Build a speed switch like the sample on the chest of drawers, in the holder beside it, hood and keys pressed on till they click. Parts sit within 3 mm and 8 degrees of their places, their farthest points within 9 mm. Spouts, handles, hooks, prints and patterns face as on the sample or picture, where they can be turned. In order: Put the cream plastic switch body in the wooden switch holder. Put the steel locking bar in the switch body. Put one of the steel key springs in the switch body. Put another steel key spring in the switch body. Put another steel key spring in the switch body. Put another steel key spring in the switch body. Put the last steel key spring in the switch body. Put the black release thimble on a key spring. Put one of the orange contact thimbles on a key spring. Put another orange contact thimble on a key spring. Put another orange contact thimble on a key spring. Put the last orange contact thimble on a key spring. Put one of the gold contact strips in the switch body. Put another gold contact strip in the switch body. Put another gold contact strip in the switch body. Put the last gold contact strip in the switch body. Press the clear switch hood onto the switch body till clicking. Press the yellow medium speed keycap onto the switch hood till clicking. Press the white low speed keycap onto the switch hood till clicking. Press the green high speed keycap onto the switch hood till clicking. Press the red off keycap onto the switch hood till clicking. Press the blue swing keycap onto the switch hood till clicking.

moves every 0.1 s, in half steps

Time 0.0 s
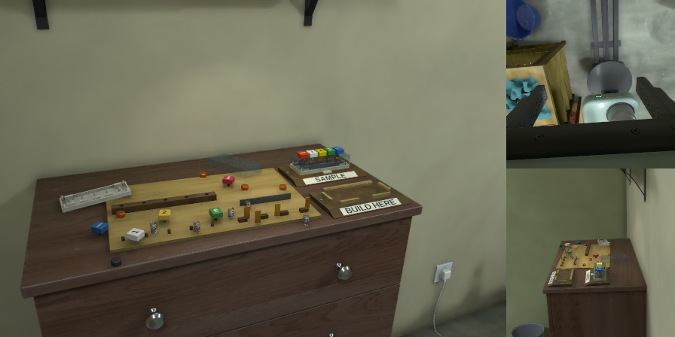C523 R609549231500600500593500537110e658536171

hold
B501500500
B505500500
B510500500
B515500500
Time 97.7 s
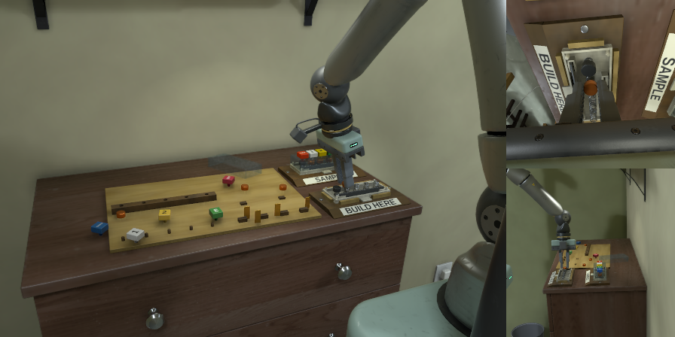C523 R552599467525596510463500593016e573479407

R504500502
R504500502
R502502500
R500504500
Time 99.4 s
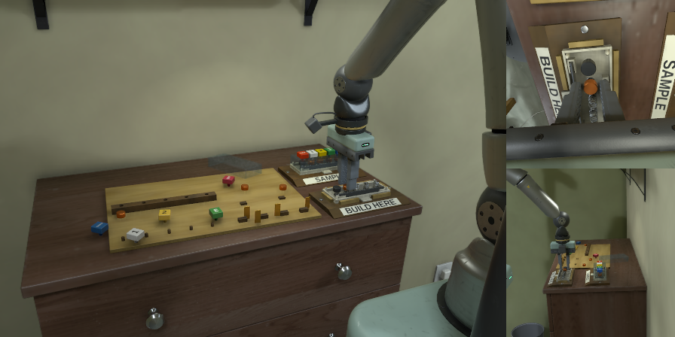C523 R552600467505600502463500593022e579479408

R498486500
R486482503
R465482505498500502507
R433490510
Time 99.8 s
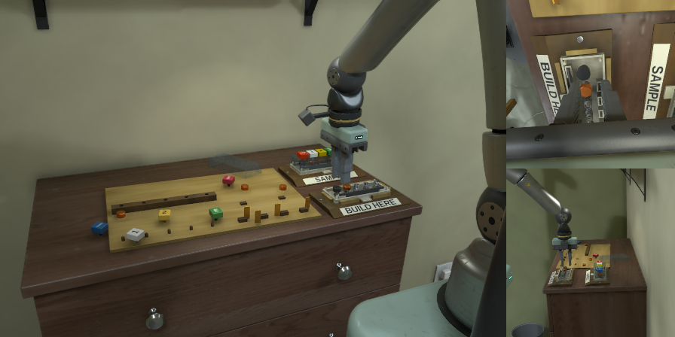C523 R547596468505600502464500593030e578479407

R402498514500500502500
R382500518500500504500
R378500520498500504500
R376500520498500504500
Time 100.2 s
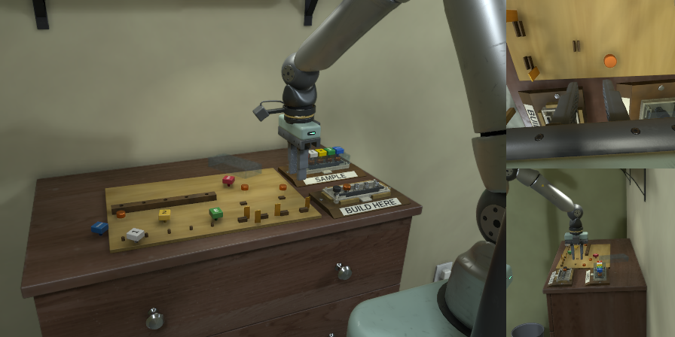C523 R521596472503600500463501593029e569484415

R376500518500500504500
R386502517500500504500e441536529
R402506516
R435506511500500502500
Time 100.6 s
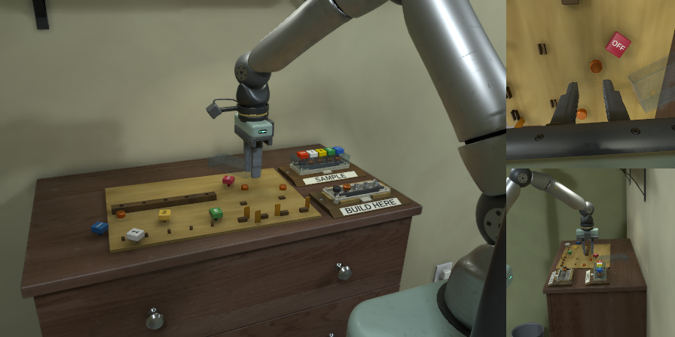C523 R498597475501600500463501593029e556492422

R467504505
R490502501
R496502500
hold
hold
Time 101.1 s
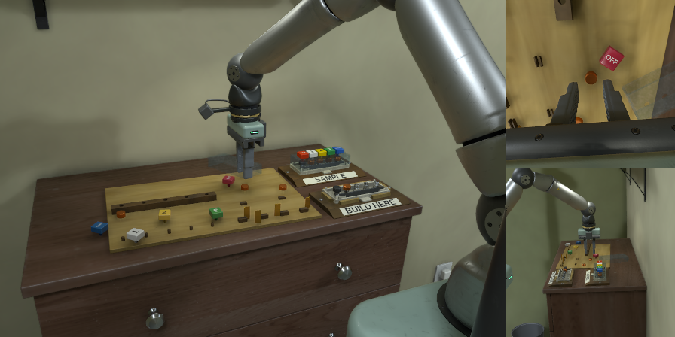C523 R495598475500600500464500593029e554494424

R500510500
R500520502
R500530502
R502532500
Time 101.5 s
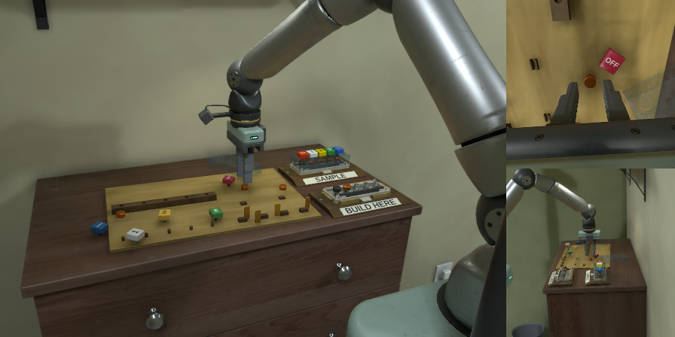C523 R495602476500600500464500593029e553495425

R502526500
R500516500
hold
hold
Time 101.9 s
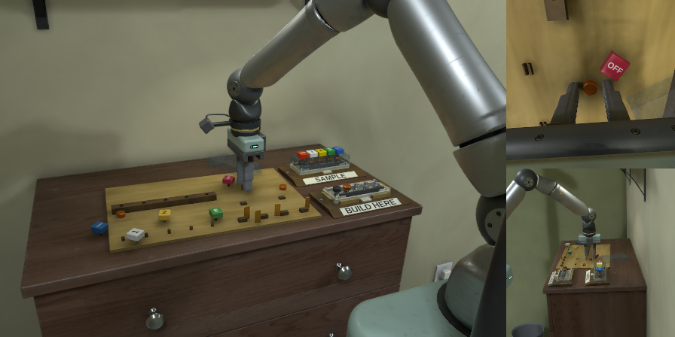C523 R495606476500600500463500593029e552497426

R500500500500500502481
hold
hold
hold
R500500498500500500493
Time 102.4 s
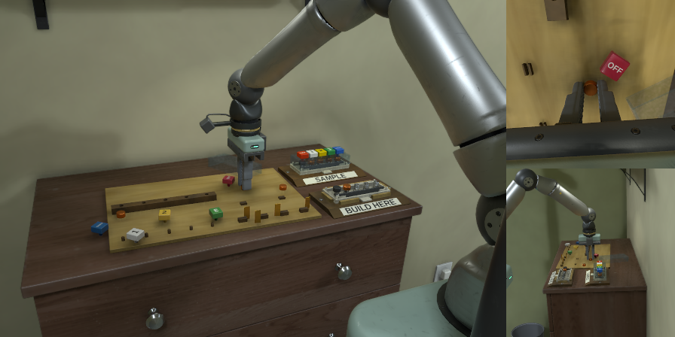C523 R495606476499600500463500593017e552497427

hold
R500500500
hold
hold
R500490500
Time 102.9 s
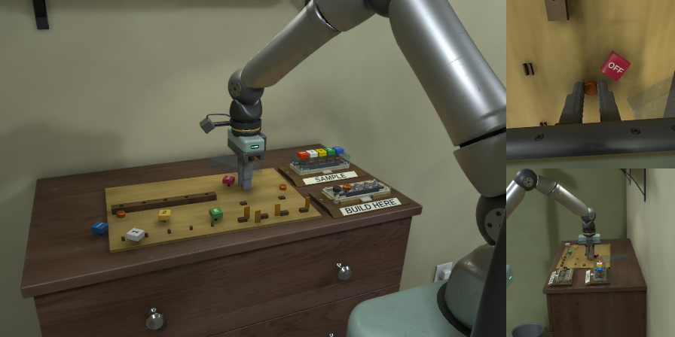C523 R495605476500600500464500593017e552497426

R504478500
R516462497500500498500
R537454495502500494500
R573466492503500490500
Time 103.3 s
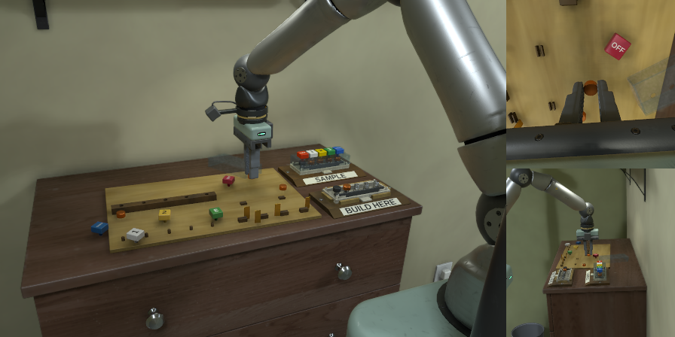C523 R501597475502600501463500593017e556493423

R605484489505500486500
R622494486505500484500
R626498482505500484500
R630500483505500482500
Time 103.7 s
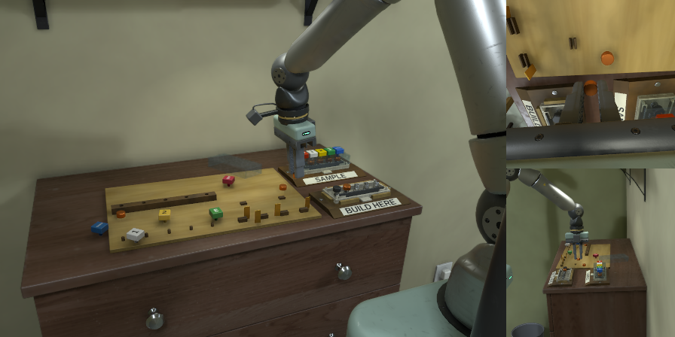C523 R524596472512599505463500593017e565484414

R630498485505500482500
R618500486505500484500
R603500487505500486500
R569500492503500490500
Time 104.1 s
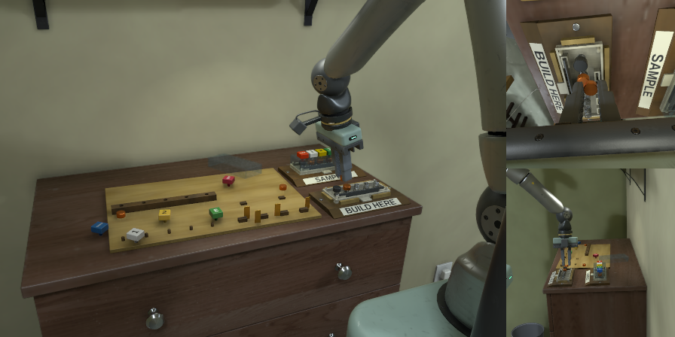C523 R553596469524597510463500593017e573479406

R537502495
R512502499500500498500
R502500500
hold
R500500500
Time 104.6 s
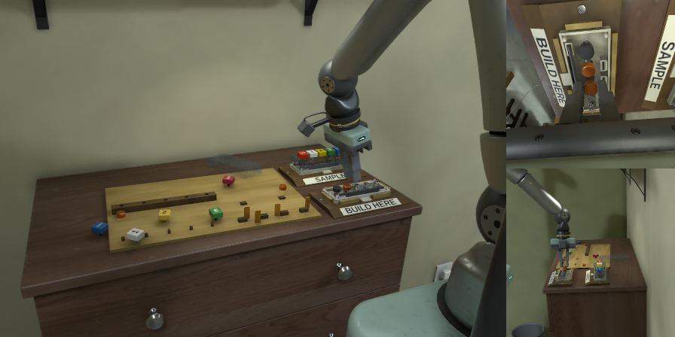C523 R555596468525596510463500593017e574479405

hold
R502504500
R506508502
R508508505
R508508503
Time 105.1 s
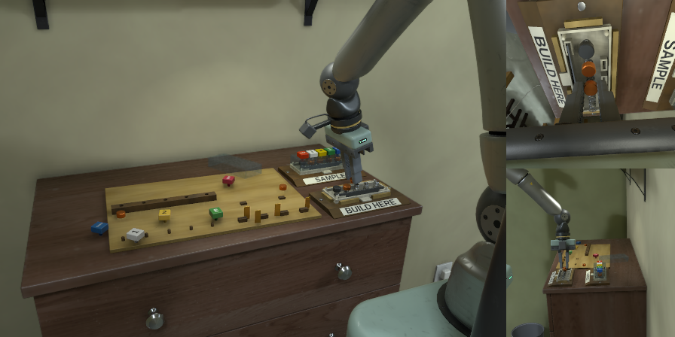C523 R557597469525596510463500593017e574479406

R506508502
R504506502
R502504502
R502502500
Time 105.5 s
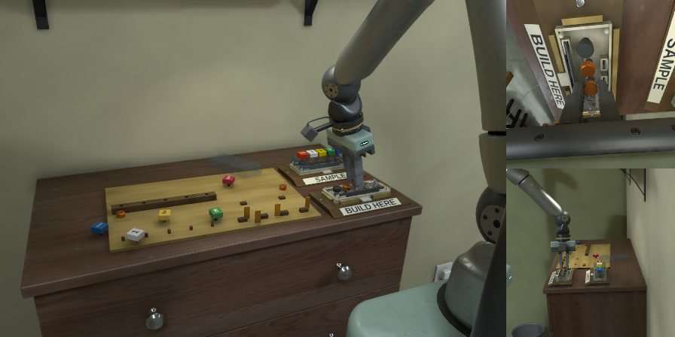C523 R557599469525596510463500593017e574479407

R504502500
hold
R502500502
R502502502
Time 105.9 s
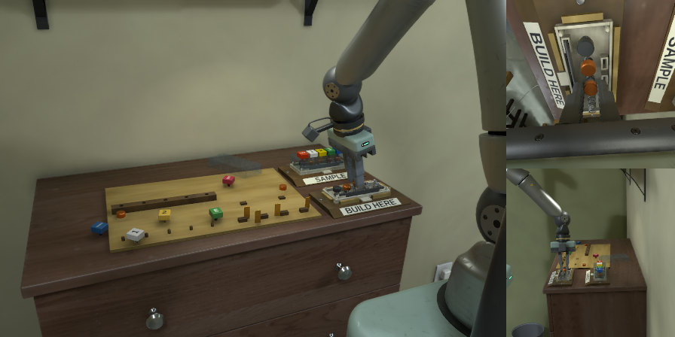C523 R558599470525596510463500593017e574479407

R500506500
hold
R500502500
hold
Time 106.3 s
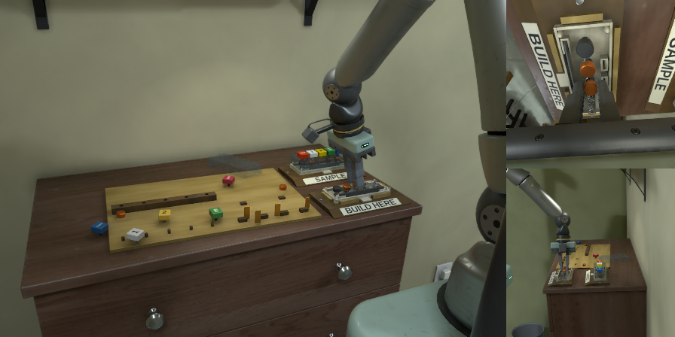C523 R558600470525596510463500593017e574479407

hold
hold
R500502498495500510500
R500502498492500521500
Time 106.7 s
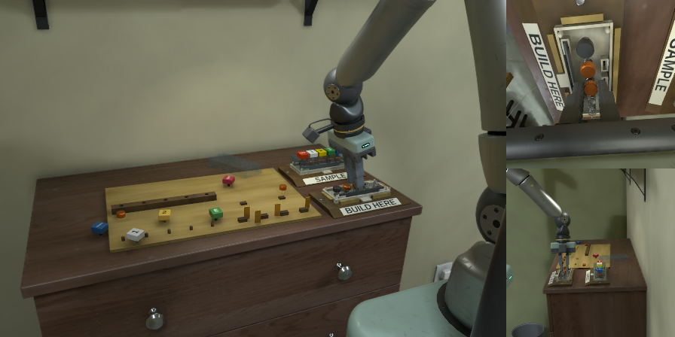C523 R558600469522597508463500593017e575479407

R502502500490500527500
R500502500490500525510
R500502500495500516506
R500500500
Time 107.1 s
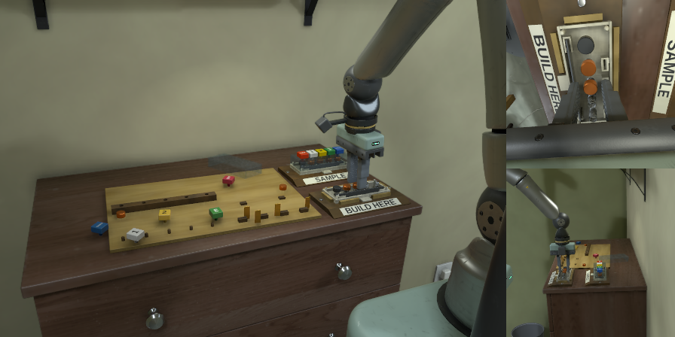C523 R558601469506600502463500593023e580479408

R498500500500500502500
hold
hold
hold
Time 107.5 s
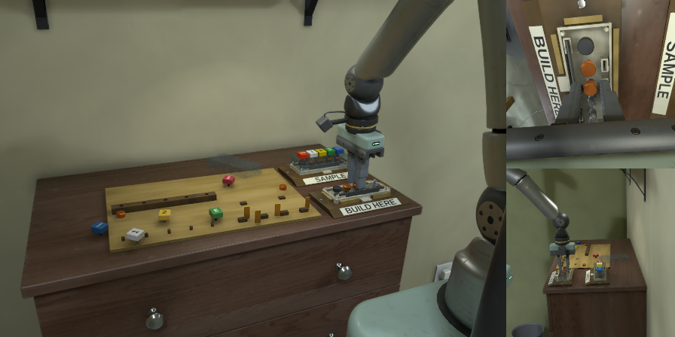C523 R558601469505600502463500593023e580479408

R502492500
R500486500
R488482503
R469482505
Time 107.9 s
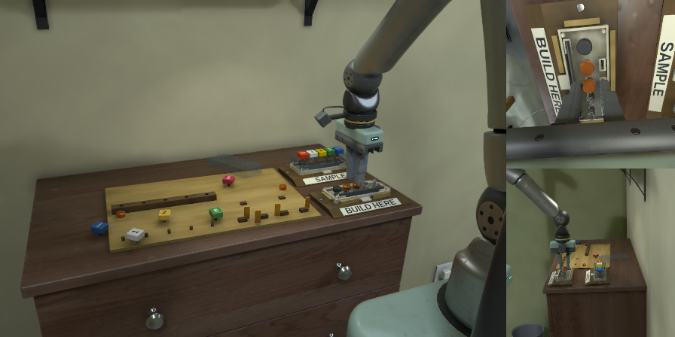C523 R556597470505600502463500593023e580478407

R437488511498500502500
R408496514498500504507
R390502519498500504500
R384502518498500504500
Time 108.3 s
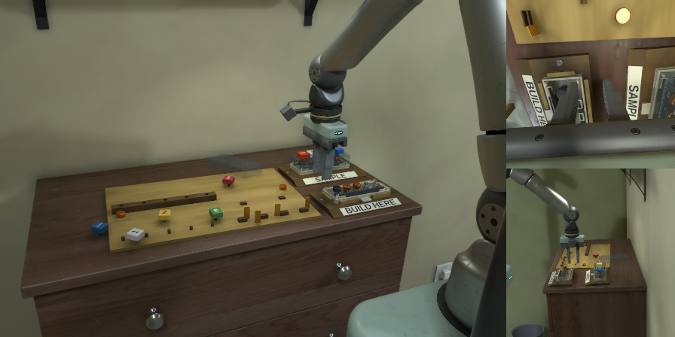C523 R536596473503600501463500593030e574481412

R390504519500500504500
R406506516500500504500
R439508509500500504500
R469506505
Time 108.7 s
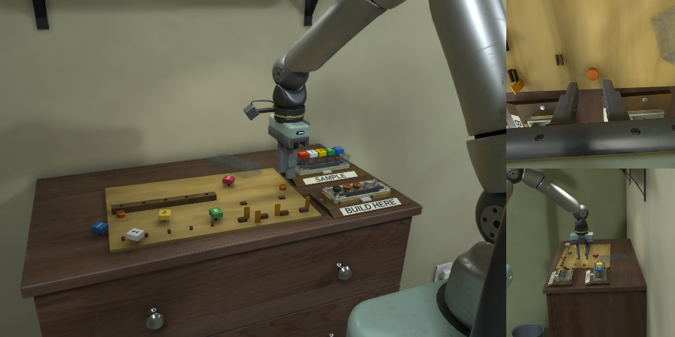C523 R518598476500600500463500593030e566487419

R488502503
hold
hold
hold
hold
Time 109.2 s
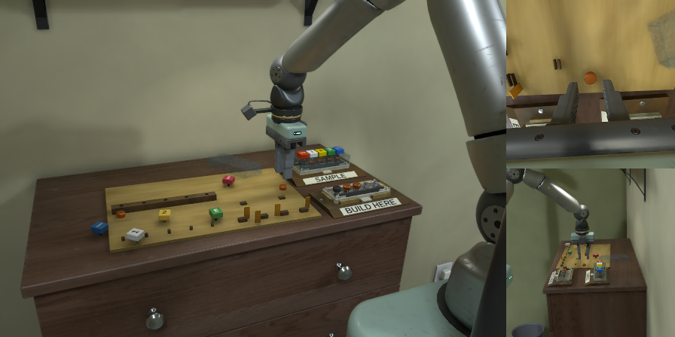C523 R517598476500600500463500593030e565487420

R500510500
R500520500
R500528500
R500530500
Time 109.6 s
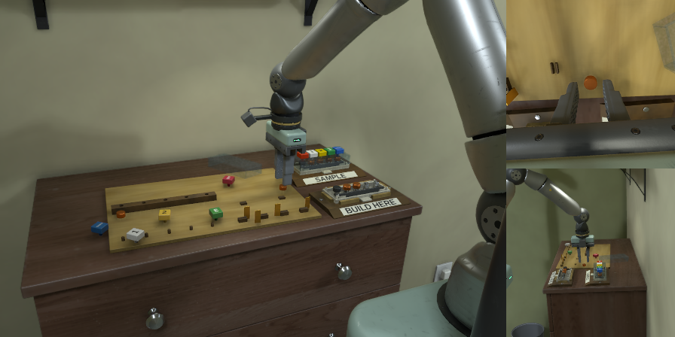C523 R517603476500600500463500593030e564489421

R500524500
R500516500
hold
hold
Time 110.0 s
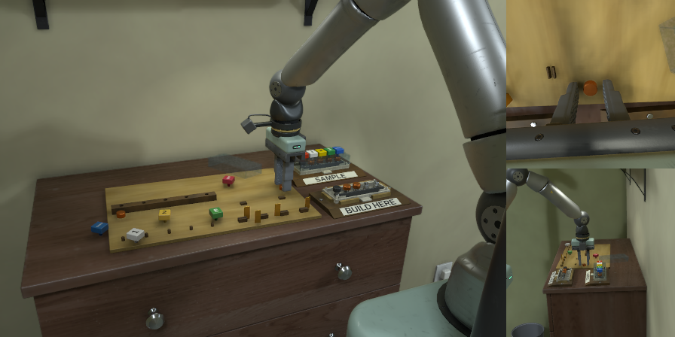C523 R517606476500600500463500593030e563490423

R500500500500500500481
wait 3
R500500500500500500493
hold
hold
R502492500
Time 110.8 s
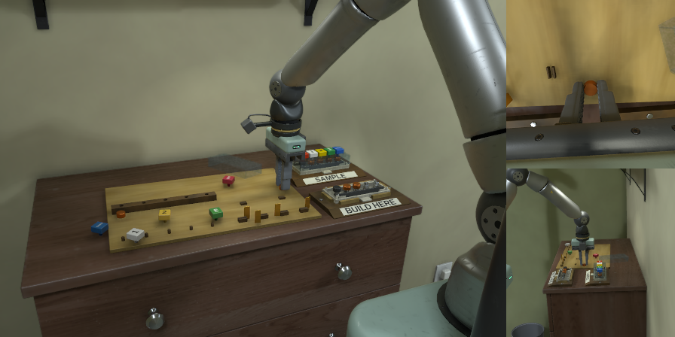C523 R517606476500600500463500593017e563490423

R504480498
R514464497500500498500
R532454497502500494500
R569464492505500488500
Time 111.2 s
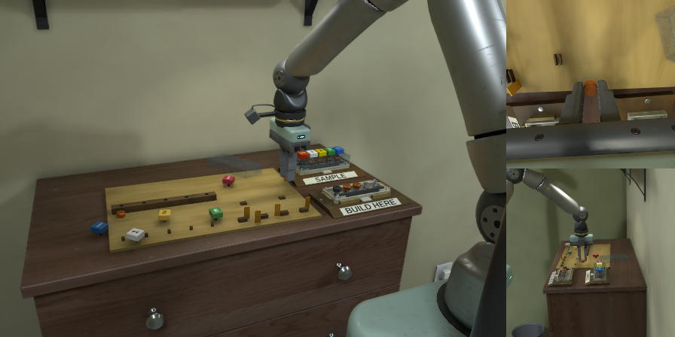C523 R521598476502600501463500593017e566486419

R599482486505500482500
R618492484506500480500
R624498484508500479500
R618500486508500479500
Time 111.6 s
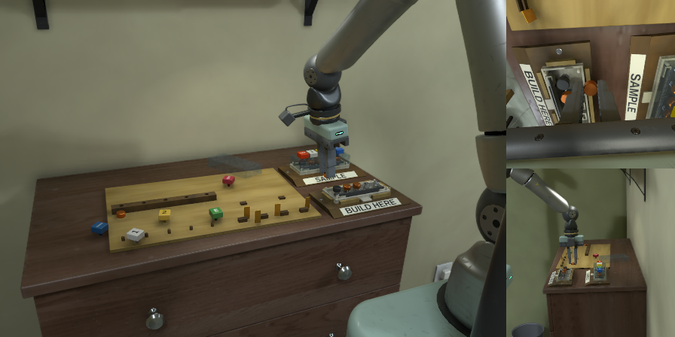C523 R546596473516599506463500593017e573480409

R599500488508500481500
R565500491505500486500
R533502495
R512502499500500498500
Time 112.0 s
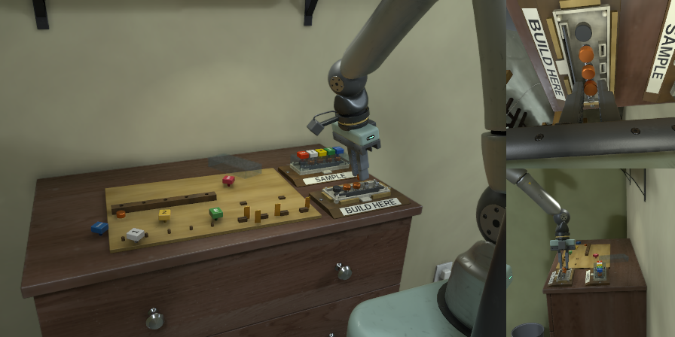C523 R561596471525596510463500593017e576478405

R504500500500500498500
hold
hold
hold
R502504502
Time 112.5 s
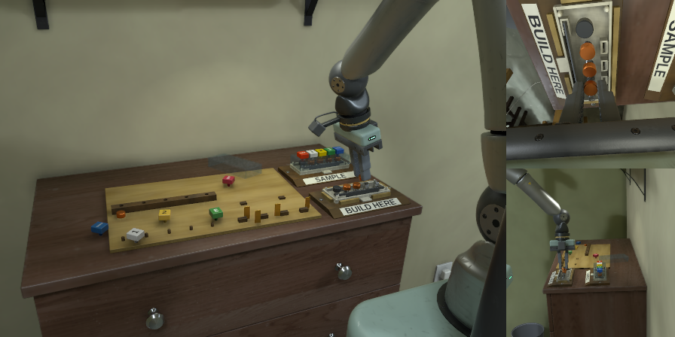C523 R562596471526596510463500593017e576478405

R506506502
R508508503
R506508501
R506510502
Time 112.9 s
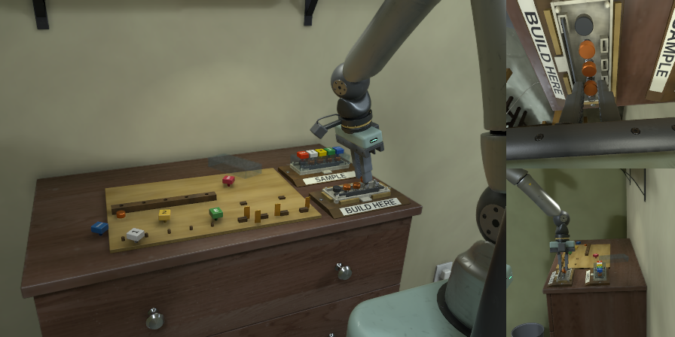C523 R563598471526596510463500593017e576479406

R504508502
R504504500
R504502500
hold
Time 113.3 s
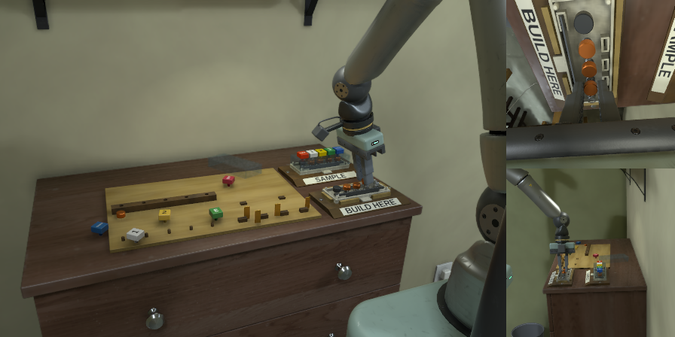C523 R564599471526596510463500593017e576479407

R502500502
R502500500
R502504500
R500506500
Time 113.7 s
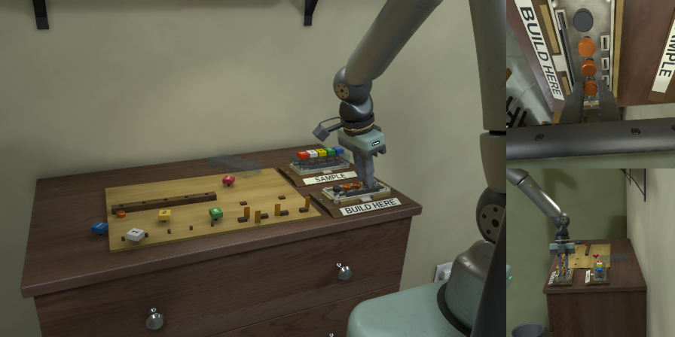C523 R564599472526596510463500593017e576479407

R500504500
R500502500
hold
hold
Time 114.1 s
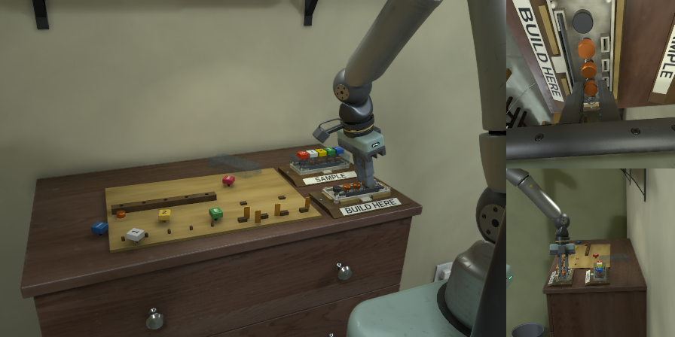C523 R564600472526596510463500593017e576479408

R500500500495500512500
R500502500490500523500
R502502500490500527500
R500502500492500525510
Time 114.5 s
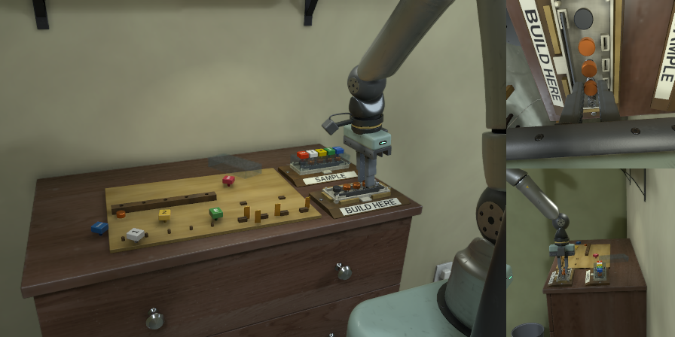C523 R564600472510599504463500593017e580479408

R500502500495500516506
R500500502498500506500
R498500500
hold
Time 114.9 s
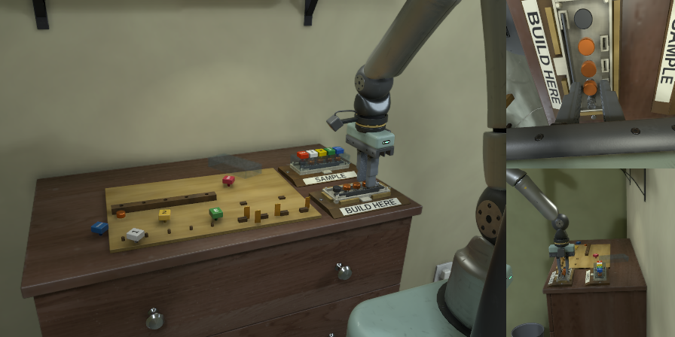C523 R564601472505600502463500593023e582479409

hold
hold
R500492500
R498484500
R482480497500506500500
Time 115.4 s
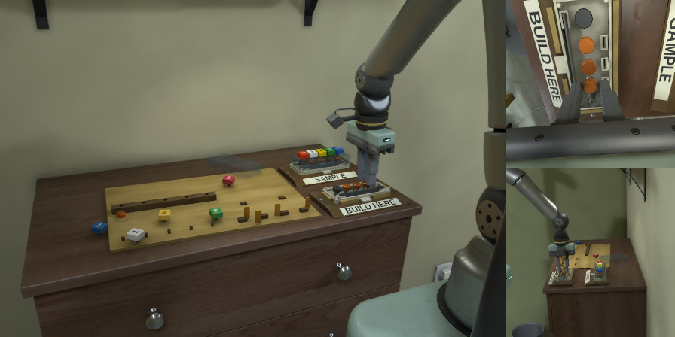C523 R564599472505600502463500593023e582479407

R461484491500514500507
R427490484502524502500
R398496477502536502500
R380500472500542502500
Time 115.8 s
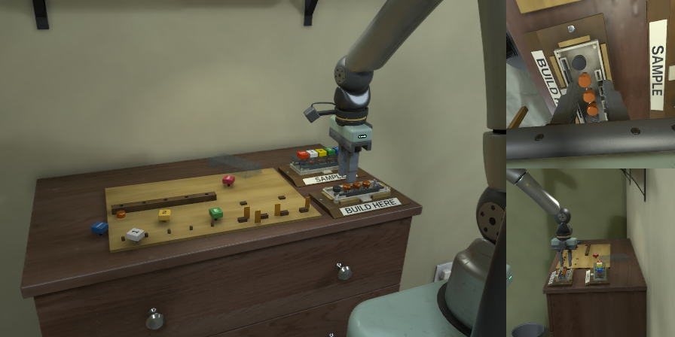C523 R549596468505600502481499598030e578479406

R372502469500544502500
R372500469502544502500
R372500469502544502500
R372500471502544504500
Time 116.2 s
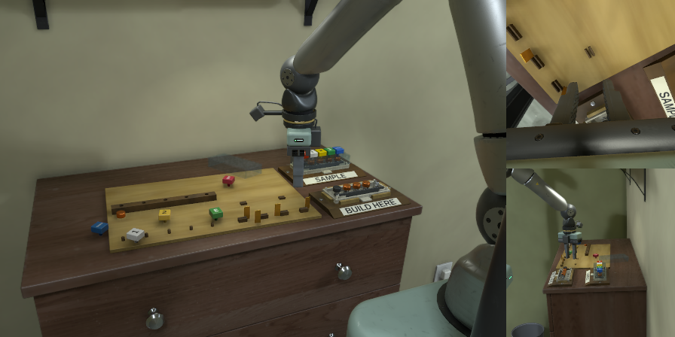C523 R521596461504600502514498599030e566482408

R374502471500544504500e434522502
R374500471500544504500e428526502
R372500469502544502500e430530502
R372500471502546502500
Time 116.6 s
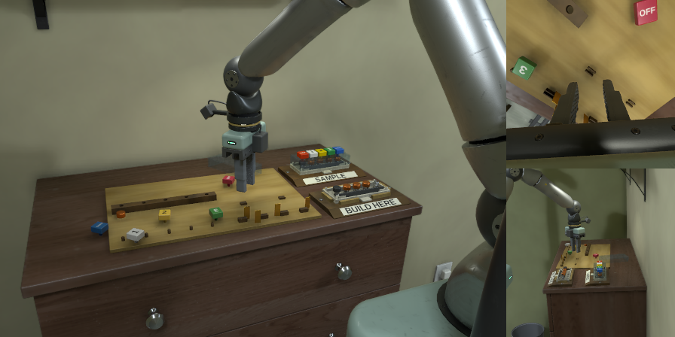C523 R492596455503600501546498589030e551487409

R372500471500544504500
R374500471500544504500
R374500469500544502500
R372502469500544502500
